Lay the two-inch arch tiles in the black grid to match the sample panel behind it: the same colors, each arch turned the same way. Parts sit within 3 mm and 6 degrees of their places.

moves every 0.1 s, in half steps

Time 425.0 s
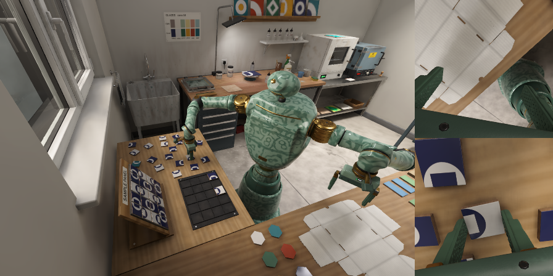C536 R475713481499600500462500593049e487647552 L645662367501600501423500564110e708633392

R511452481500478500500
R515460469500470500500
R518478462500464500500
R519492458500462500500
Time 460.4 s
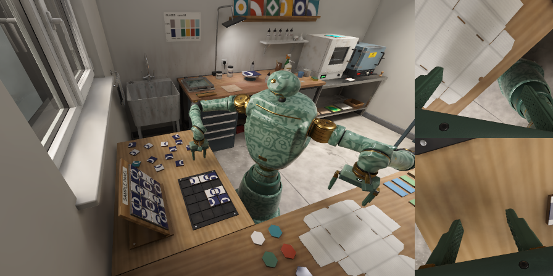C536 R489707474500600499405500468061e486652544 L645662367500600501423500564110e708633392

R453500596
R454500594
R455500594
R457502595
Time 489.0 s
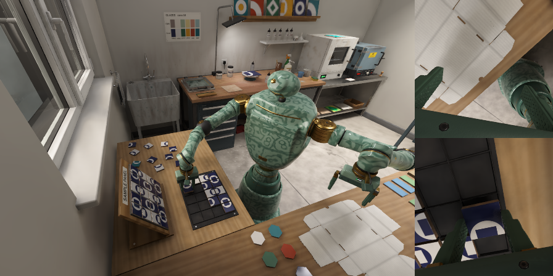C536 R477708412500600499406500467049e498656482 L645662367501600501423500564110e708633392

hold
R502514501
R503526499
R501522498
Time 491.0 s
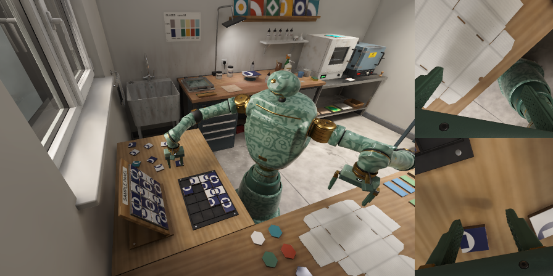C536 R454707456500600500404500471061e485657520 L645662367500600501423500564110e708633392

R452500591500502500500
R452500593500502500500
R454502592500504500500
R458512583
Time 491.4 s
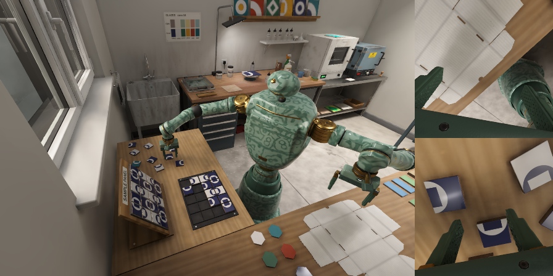C536 R444708476500600499404500473061e485655534 L645662367500600501423500564110e708633392

R465520568500502500500
R479514539
R493504512
R499500502
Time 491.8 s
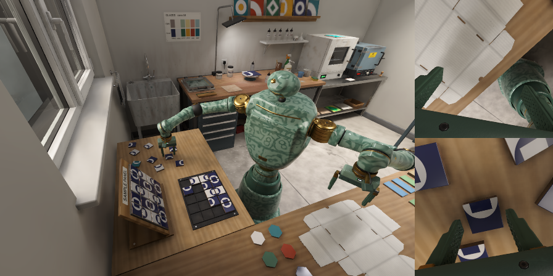C536 R440711483500600499404500474061e485655539 L645662367501600501423500564110e708633392

hold
hold
hold
R503498499
hold
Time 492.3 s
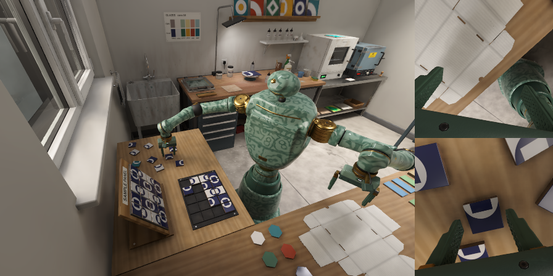C536 R440711483500600499404500474061e486655539 L645662367501600501423500564110e708633392

hold
hold
R500508500502498501500
R501518498502496501500
R501516498500496500500
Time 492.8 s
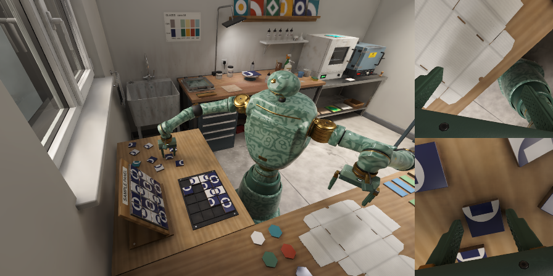C536 R440713482500600500404500472061e486656539 L645662367501600501423500564110e708633392

R500508500
hold
hold
R500500500500500500460
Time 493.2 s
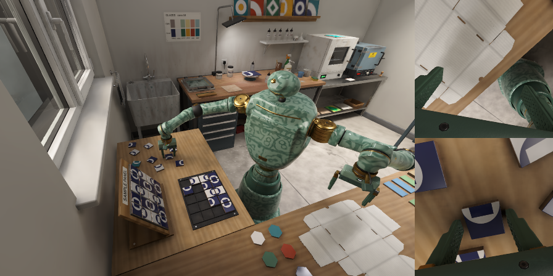C536 R440714482500600500404500471061e486656539 L645662367501600501423500564110e708633392

R500500500500500500460
R502498501500500500460
R502498501500500500490
R500494500500500500490
R505474491500500500490
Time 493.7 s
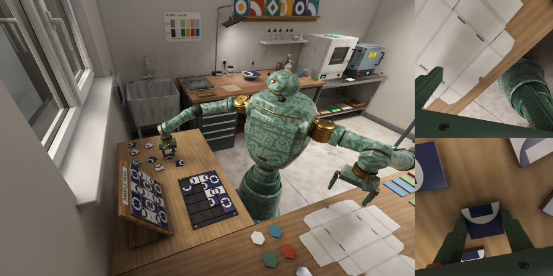C536 R440713482500600500404500471049e486656539 L645662367501600501423500564110e708633392

R513454477
R528460451500498500500
R543478426
R550492414500498500500
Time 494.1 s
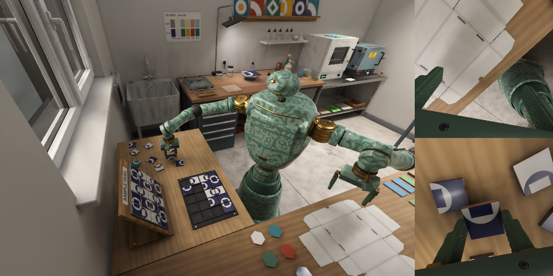C536 R447706470500600500404500471049e485655533 L645662367501600501423500564110e708633392

R551498412500498500500
R550498414
R550498414498498499500
R551498412498496499500
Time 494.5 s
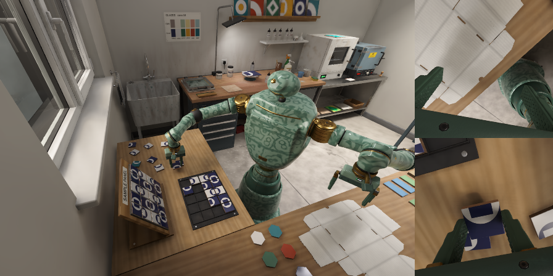C536 R458706451500600500405500469049e485657519 L645662367501600501423500564110e708633392

R551498412
R551498412
R550500414500498500500
R545508423
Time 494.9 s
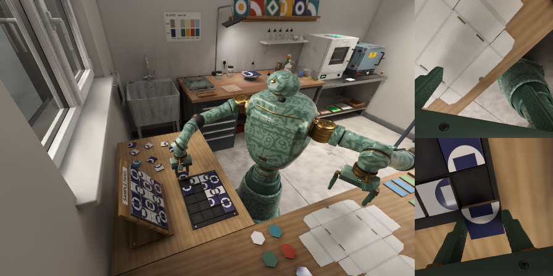C536 R469706432501600500405501467049e488657503 L645662367501600501423500564110e708633392

R538514435497498501500
R522510463
R508502488
R500498500500500500500
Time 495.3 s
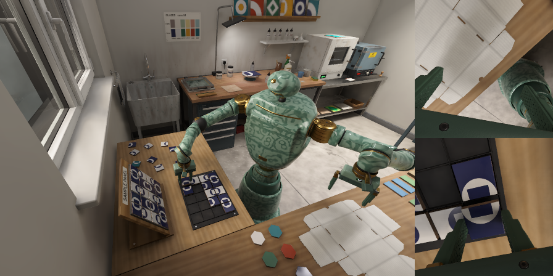C536 R473708425500600499406500467049e492658495 L645662367501600501423500564110e708633392

hold
hold
R499510502
R497520501
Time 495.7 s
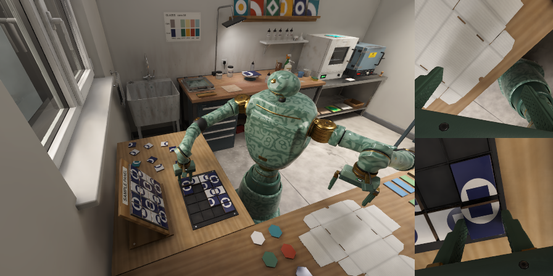C536 R473710425500600500406500467049e492658494 L645662367501600501423500564110e708633392

R499518502
R500508500500500500512
hold
R502500501
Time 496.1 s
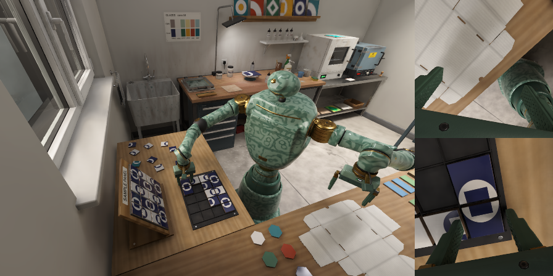C536 R473712425500600500406500467061e492660494 L645662367501600501423500564110e708633392

hold
R498496506
R492480529500502500500
R482466555
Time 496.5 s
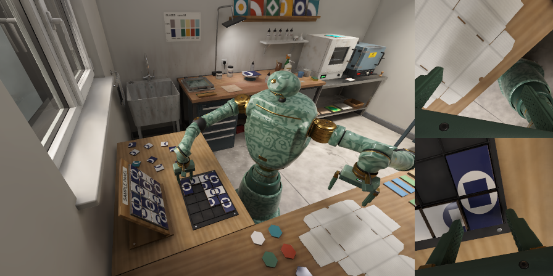C536 R471709429500600500405500468061e491659497 L645662367500600501423500564110e708633392

R477474575500504500500
R475490582500506500500
R474500584501506498500
R473502586501506498500
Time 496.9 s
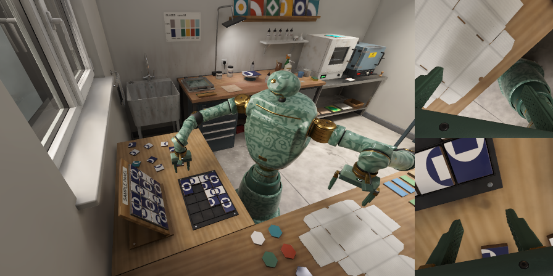C536 R466707446500600500404500471061e486658513 L645662367500600501423500564110e708633392

R473502588500506500500
R475504587500506500500
R476512579501506498500
R481520565503506499500
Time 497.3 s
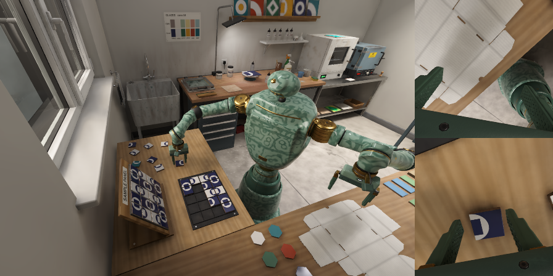C536 R460709464500600499403500476061e485657530 L645662367500600501423500564110e708633392

R488516538
hold
R499498502500500500500
hold
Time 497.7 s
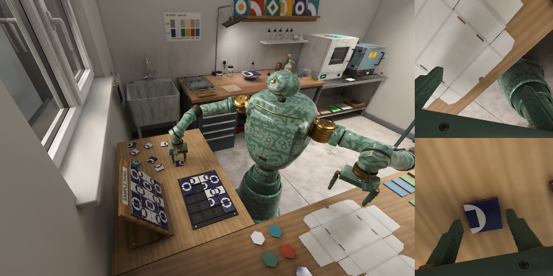C536 R459710467500600500403500477061e485657534 L645662367501600501423500564110e708633392

R500502500
R500512500500502500500
R502518501500504500500
R502516501
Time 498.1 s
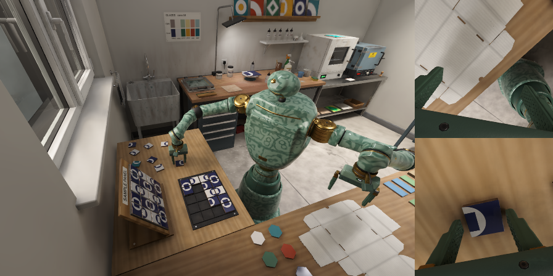C536 R459713467500600500402500478061e485658534 L645662367501600501423500564110e708633392

R500508500
R500502500
hold
R500498500500500500460
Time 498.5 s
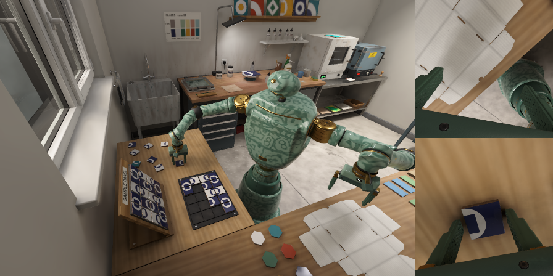C536 R459714467500600500402500478060e486658534 L645662367501600501423500564110e708633392

R500498500500500500460
R500500500500500500460
R502500501499500502490
R503494499499500502490
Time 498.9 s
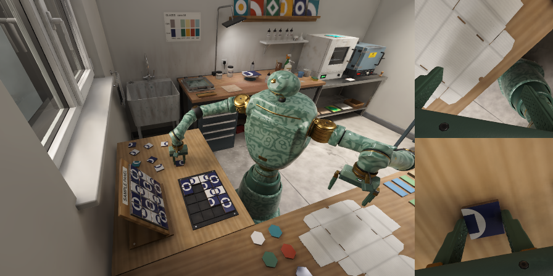C536 R460714467500600500402500478049e486658534 L645662367501600501423500564110e708633392

R505474491500498500490
R514452478
R533460450500496500500
R549478424500494500500
